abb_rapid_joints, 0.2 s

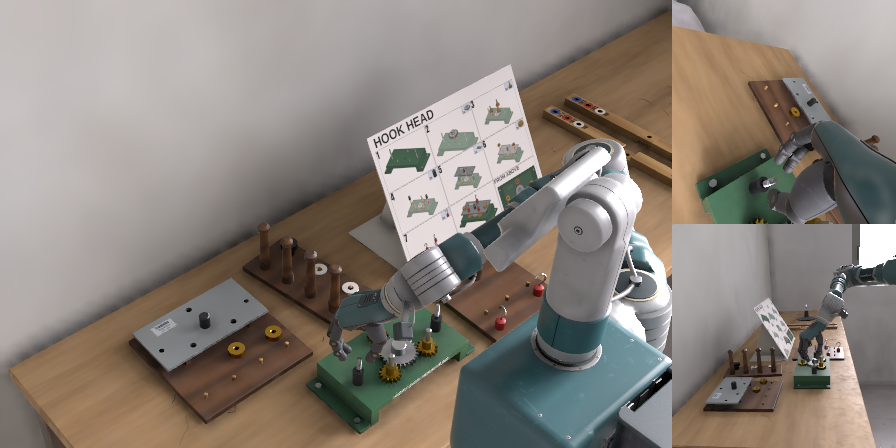R joints 84 51 -106 129 -141 55 -117, 441 -45 112, 1 1 -100, 84 54 1, 27, tips 14 24 124, 24 68 126, 6 65 125, -10 42 57, -22 41 52. Torso joints 716. Base. Camera -320 701 1300, 56 -51 -65, -66 -75 2
MoveAbsJ [84.2,50.5,-106.3,129.0,-140.6,54.6,-117.0], vmax, fine, tool0;
g_MoveTo 27.4;
Set_thumb [14.4,24.0,124.4];
Set_index [23.9,67.8,125.5];
Set_middle [6.1,65.0,125.2];
Set_ring [-10.2,42.4,57.5];
Set_little [-22.2,41.0,52.3];
Set_torso [715.6];
Set_base [0.0,0.0,0.0];

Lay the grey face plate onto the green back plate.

MoveAbsJ [88.4,46.2,-103.4,124.8,-133.7,58.2,-115.5], vmax, fine, tool0;
g_MoveTo 52.1;
Set_thumb [14.4,12.1,124.3];
Set_index [23.9,79.1,125.5];
Set_middle [6.1,80.0,125.2];
Set_ring [-10.2,41.4,60.5];
Set_little [-21.2,39.0,58.2];
Set_torso [716.6];
Set_base [0.0,-0.2,0.0];
